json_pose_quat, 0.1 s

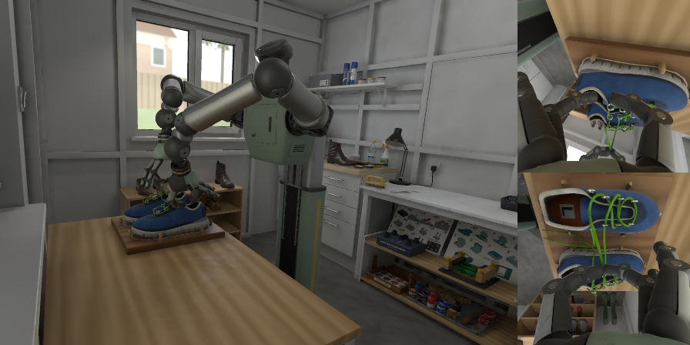R 503 -78 968, 2 4 -100, 100 8 2, 0, tips 0 -9 130, 23 78 145, 0 6 132, -23 78 145. L 475 65 918, -31 -37 -87, 95 -12 -29, 15, tips 0 17 129, 23 -102 129, 0 -16 131, -23 -101 131. Base. Camera 876 1026 1216, -58 -80 -17, -82 58 5
{"right": {"position": [0.503, -0.078, 0.968], "rotation": [0.008, -0.678, -0.735, -0.023], "gripper": 0.000, "thumb": [0.000, -0.009, 0.130], "index": [0.023, 0.078, 0.145], "middle": [0.000, 0.006, 0.132], "ring": [-0.023, 0.078, 0.145]}, "left": {"position": [0.475, 0.065, 0.918], "rotation": [0.031, 0.707, 0.661, -0.249], "gripper": 0.015, "thumb": [0.000, 0.017, 0.129], "index": [0.023, -0.102, 0.129], "middle": [0.000, -0.016, 0.131], "ring": [-0.023, -0.101, 0.131]}, "base": [0.000, 0.000, 0.000]}

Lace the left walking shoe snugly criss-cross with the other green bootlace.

{"right": {"position": [0.503, -0.075, 0.965], "rotation": [0.007, -0.687, -0.726, -0.023], "thumb": [0.000, 0.001, 0.123], "index": [0.023, 0.079, 0.145], "middle": [0.000, -0.011, 0.121], "ring": [-0.023, 0.079, 0.145]}, "left": {"position": [0.476, 0.066, 0.912], "rotation": [0.029, 0.713, 0.657, -0.245], "index": [0.023, -0.103, 0.129], "middle": [0.000, -0.015, 0.131], "ring": [-0.023, -0.103, 0.128]}}
